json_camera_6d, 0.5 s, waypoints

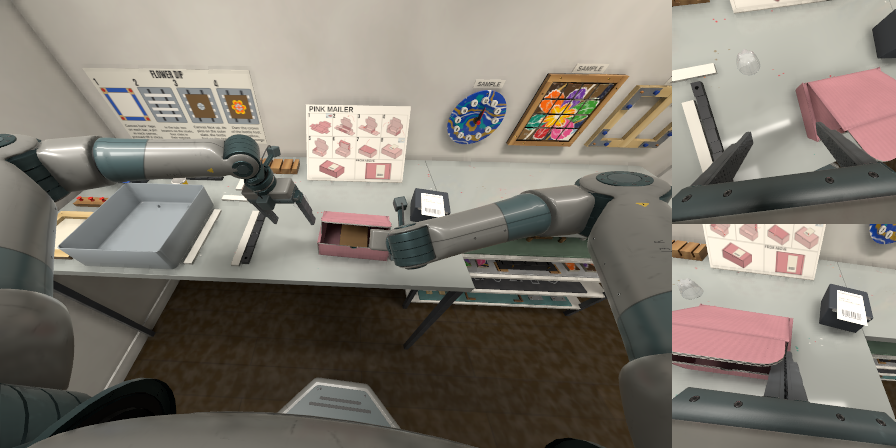R 155 42 668, 7 1 100, 99 8 -7, 2. L -131 -14 685, 25 49 84, 95 2 -30, 116. Base. Camera 1417, 0 -67 -75
{"right": {"position": [0.155, 0.042, 0.668], "rotation": [0.083, -0.997, 0.000, 0.994, 0.083, -0.074], "gripper": 0.002}, "left": {"position": [-0.131, -0.014, 0.685], "rotation": [0.166, -0.873, 0.458, 0.954, 0.025, -0.299], "gripper": 0.116}, "base": [0.000, 0.000, 0.000]}

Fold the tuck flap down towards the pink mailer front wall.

{"right": {"position": [0.156, 0.041, 0.669], "rotation": [0.086, -0.996, -0.004, 0.994, 0.086, -0.071], "gripper": 0.000}, "left": {"position": [-0.030, -0.064, 0.722], "rotation": [0.396, -0.692, 0.603, 0.838, 0.004, -0.545], "gripper": 0.116}, "base": [0.000, 0.000, 0.000]}
